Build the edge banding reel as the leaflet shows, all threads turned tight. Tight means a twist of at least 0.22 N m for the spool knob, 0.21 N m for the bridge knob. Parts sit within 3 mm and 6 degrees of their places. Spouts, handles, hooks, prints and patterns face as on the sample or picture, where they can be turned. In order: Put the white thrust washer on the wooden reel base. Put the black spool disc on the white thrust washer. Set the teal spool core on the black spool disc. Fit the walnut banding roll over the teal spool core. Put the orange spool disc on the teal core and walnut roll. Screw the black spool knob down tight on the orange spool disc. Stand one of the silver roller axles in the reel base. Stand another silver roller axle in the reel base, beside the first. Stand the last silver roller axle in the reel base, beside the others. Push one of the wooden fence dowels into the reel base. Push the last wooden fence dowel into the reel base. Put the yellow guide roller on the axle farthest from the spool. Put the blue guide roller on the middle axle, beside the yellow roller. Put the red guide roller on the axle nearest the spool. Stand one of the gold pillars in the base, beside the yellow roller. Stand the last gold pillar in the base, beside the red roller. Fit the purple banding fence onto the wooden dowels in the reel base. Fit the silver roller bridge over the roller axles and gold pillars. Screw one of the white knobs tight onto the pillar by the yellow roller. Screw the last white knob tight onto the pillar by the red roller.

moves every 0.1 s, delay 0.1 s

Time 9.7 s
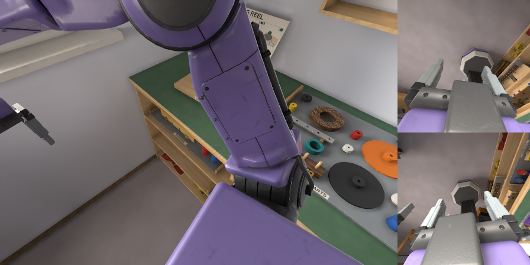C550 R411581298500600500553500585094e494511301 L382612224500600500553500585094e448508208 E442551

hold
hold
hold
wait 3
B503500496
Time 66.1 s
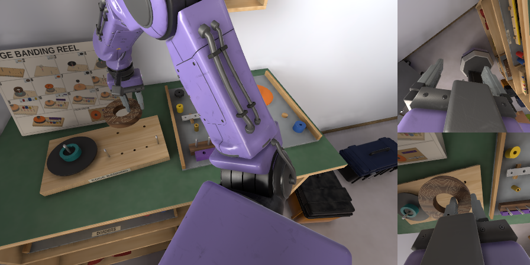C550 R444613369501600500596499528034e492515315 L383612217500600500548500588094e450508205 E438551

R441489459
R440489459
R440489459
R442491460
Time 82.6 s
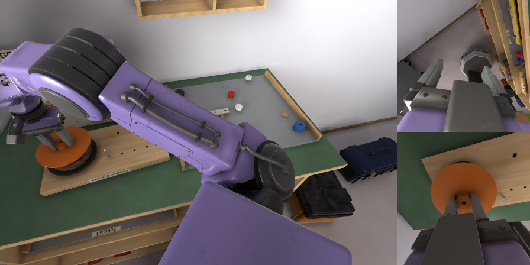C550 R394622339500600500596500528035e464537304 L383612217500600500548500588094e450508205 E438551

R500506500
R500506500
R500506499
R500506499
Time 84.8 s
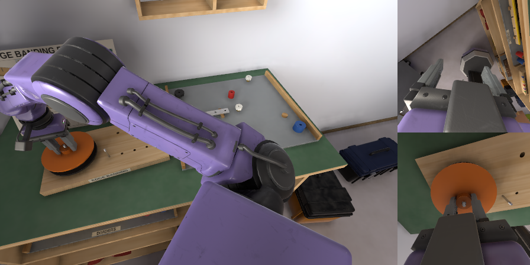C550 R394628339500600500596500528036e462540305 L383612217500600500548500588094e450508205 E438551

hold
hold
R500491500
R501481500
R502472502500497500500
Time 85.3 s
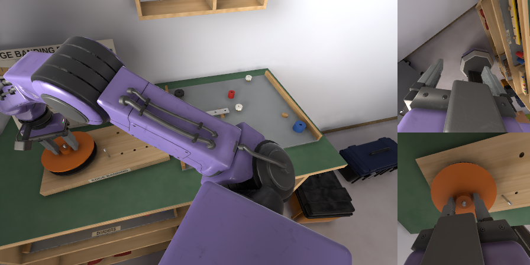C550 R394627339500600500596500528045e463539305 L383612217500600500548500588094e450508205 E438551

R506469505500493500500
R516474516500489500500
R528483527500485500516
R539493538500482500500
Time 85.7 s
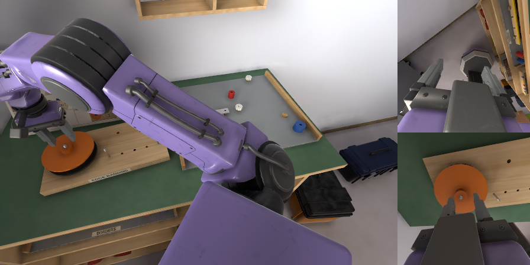C550 R397618342500600500593500536050e466534305 L383612217500600500548500588094e450508205 E438551

R545500544500481500500
R548504547500481499500
R549506548500481499500
R550507548500481499500
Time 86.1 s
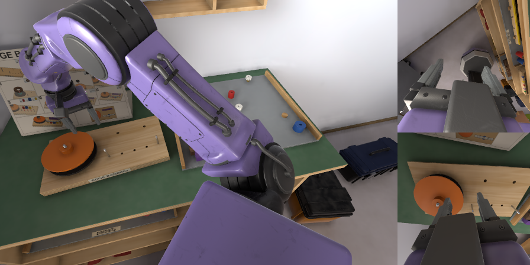C550 R411618356500600500583500555061e473528312 L383612217500600500548500588094e450508205 E438551

R549507548500481500500
R550507549500481500500
R550507549500481500500
R550507548500481500500
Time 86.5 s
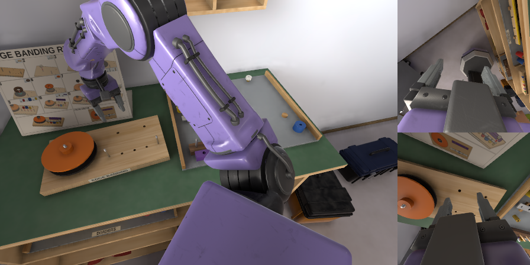C550 R427620372499600500570501572061e482525322 L383612217500600500548500588094e450508205 E438551

R549507548500481499500
R549507548500481499500
R549507548501481500500
R549507548501481500500
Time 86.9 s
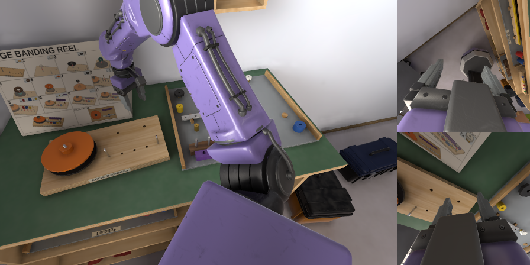C550 R444622388500600499552501585061e492526333 L383612217500600500548500588094e450508205 E438551

R549507548501481500500
R549507549500481500500
R549507549500481499500
R549508548500481499500
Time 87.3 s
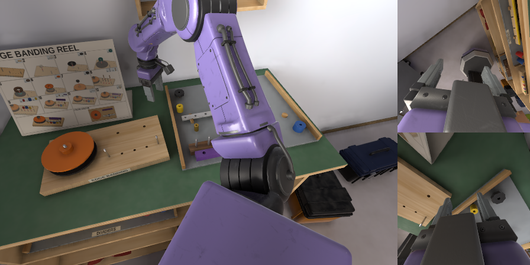C550 R460625404499600500532501595061e502530342 L383612217500600500548500588094e450508205 E438551

R548510546501481499500
R542513541501482500500
R534516533501482500500
R522518521500484500500
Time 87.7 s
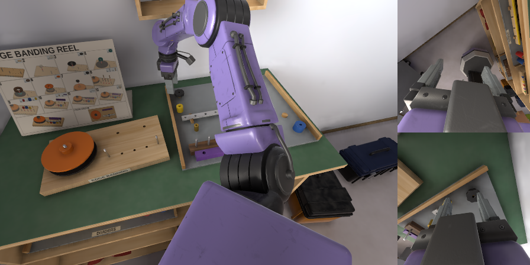C550 R475628418500600500511500599061e511538350 L383612217500600500548500588094e450508205 E438551

R512517511500488500500
R504511504501493500500
R501506501501496500500
hold
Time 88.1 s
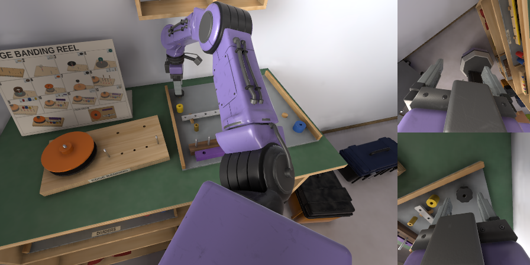C550 R479633422500600500498500600061e514544354 L383612217500600500548500588094e450508205 E438551

R500500500
hold
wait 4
R500506500
R501512500
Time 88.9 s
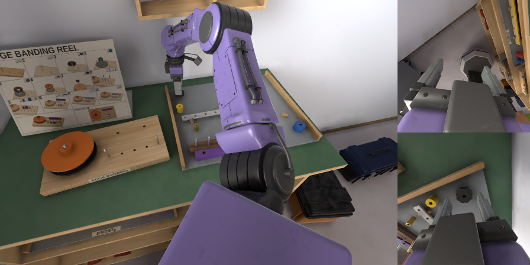C550 R479633422500600500497500600061e514544354 L383612217500600500548500588094e450508205 E438551

R501517500
R501517501
R500515501
R501512500
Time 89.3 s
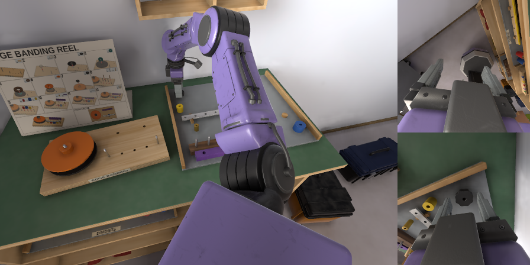C550 R479638422500600500497500600061e513546355 L383612217500600500548500588094e450508205 E438551

R500508500
hold
hold
R500500500500500500460
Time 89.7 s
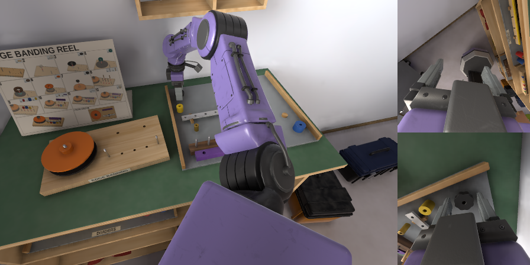C550 R480641423500600500497500600061e513548355 L383612217500600500548500588094e450508205 E438551

R500500500500500500460
R500499499500500500460
R500499499500500500490
R500499500500500500490
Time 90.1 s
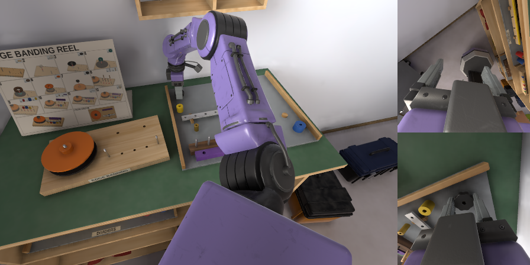C550 R480641423500600500497500600045e513548356 L383612217500600500548500588094e450508205 E438551

R500500500500500500490
R500500500
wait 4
R500489500500497500500
R499479498500493500500
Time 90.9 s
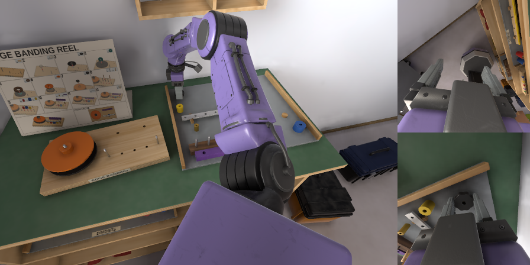C550 R480641422500600500497500600045e513548355 L383612217500600500548500588094e450508205 E438551

R493470490500488500500
R485469478500484500500
R475473463500481500500
R466478452500480500500
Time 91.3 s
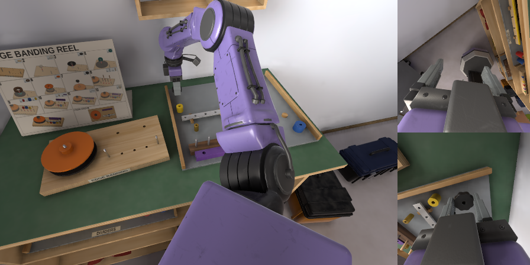C550 R476632419500600500483500599045e514542353 L383612217500600500548500588094e450508205 E438551

R461484445500480499500
R458486443499480499500
R456488442499480500500
R455488443499480500500
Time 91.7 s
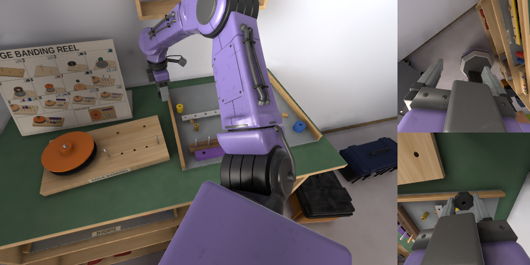C550 R464627401500600501461500592045e513532347 L383612217500600500548500588094e450508205 E438551

R454488444499480500500
R452488445500479500500
R451488446500479500500
R450488447500479500500
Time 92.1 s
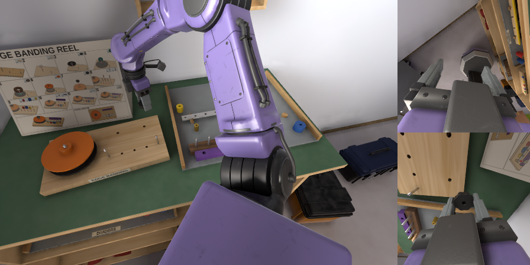C550 R448623383500600500441500581045e507526341 L383612217500600500548500588094e450508205 E438551

R449488449499480501500
R448488450499480501500
R447488451499480500500
R445488452500480500500
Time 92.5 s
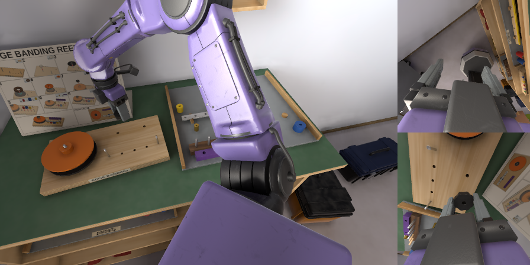C550 R431619367500600500424500565045e499524335 L383612217500600500548500588094e450508205 E438551

R444489453500480500500
R443489455500480501500
R443489457499480501500
R444491459499480501500
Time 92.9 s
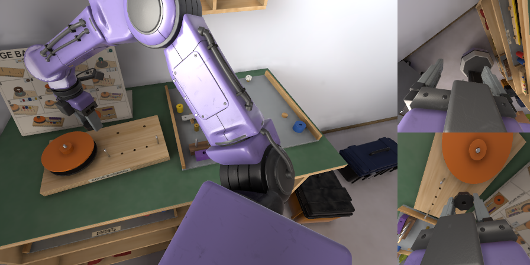C550 R413615352500600501411500546045e488527330 L383612217500600500548500588094e450508205 E438551

R450497464499479500500
R458503470500480500500
R473510481500483501500
R485513490500487501500
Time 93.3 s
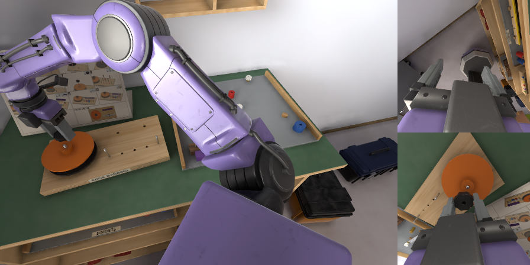C550 R397614341501600500403501524045e476534325 L383612217500600500548500588094e450508205 E438551

R495510496500492501500
hold
R500502500
hold
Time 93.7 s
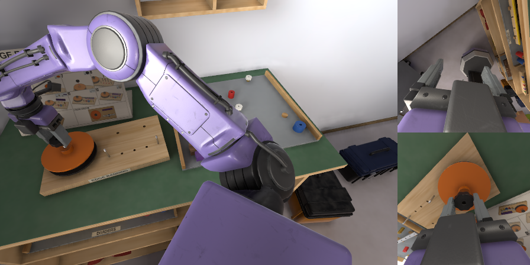C550 R394617339500600500401500515045e473537324 L383612217500600500548500588094e450508205 E438551

hold
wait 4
R500500500
R500501502
R500502502
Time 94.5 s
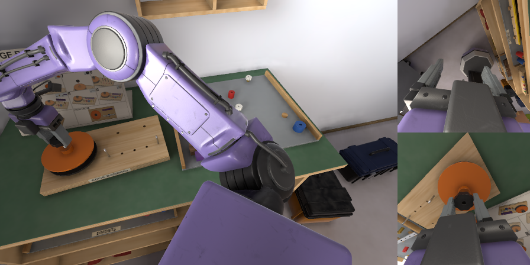C550 R394618339500600500401500515045e473537324 L383612217500600500548500588094e450508205 E438551

R500504502
R500505501
R500506500
R500506500
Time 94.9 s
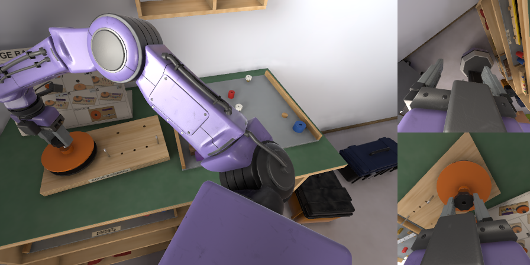C550 R394619340500600500401500515045e472538324 L383612217500600500548500588094e450508205 E438551

R500506500
R500506500
R500506500
R500505500
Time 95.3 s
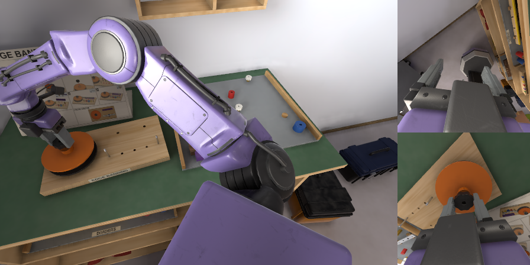C550 R394621340500600500401500515045e472539325 L383612217500600500548500588094e450508205 E438551

R500500500
hold
hold
hold
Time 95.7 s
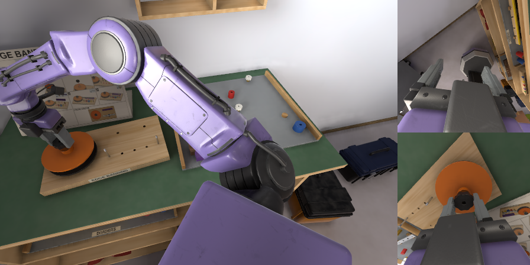C550 R394621340500600500401500515045e472539325 L383612217500600500548500588094e450508205 E438551

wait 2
R501500500500523500500
R501500500500546500500
R501501500500564500500
R501501500500571500500
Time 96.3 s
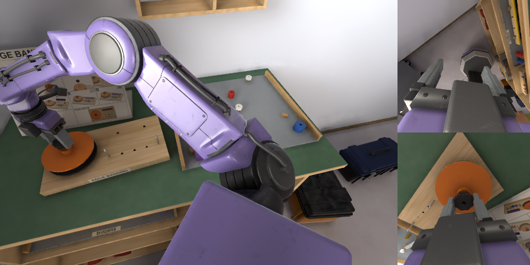C550 R394621340500600500406500535045e471538323 L383612217500600500548500588094e450508205 E438551

R501501500500573500500
R501501501500574500500
R501501501500574500500
R501501501500574500500
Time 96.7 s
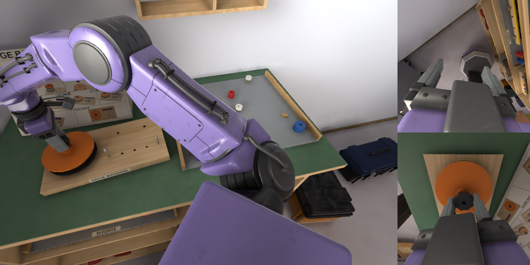C550 R394621340500600500461500592045e469536317 L383612217500600500548500588094e450508205 E438551

R501501501500574500500
R501501501500574500500
R501501501500574500500
R501501501500573500500
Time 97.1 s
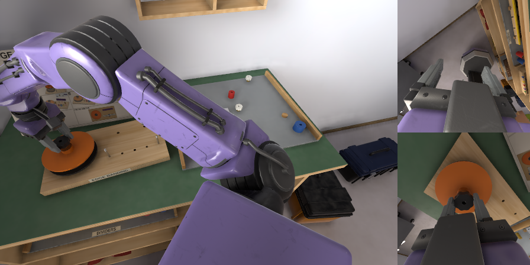C550 R394621340500600500542500591044e467535311 L383612217500600500548500588094e450508206 E438551

R501501501500573500500
R501501501500574500500
R501501501500574500500e496502491
R501501501500574500500e499501498
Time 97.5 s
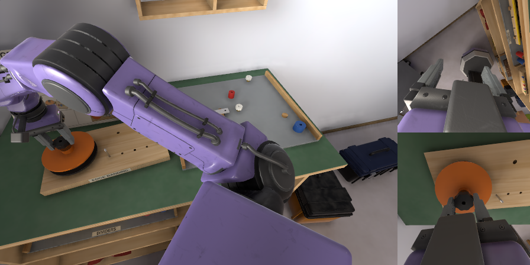C550 R394621339500600500595500530044e465536305 L383612217500600500548500588094e450508205 E438551

R501501501500574500500
R502501501500570500500e500500501
R502501501500550500500
R502501501500528500500
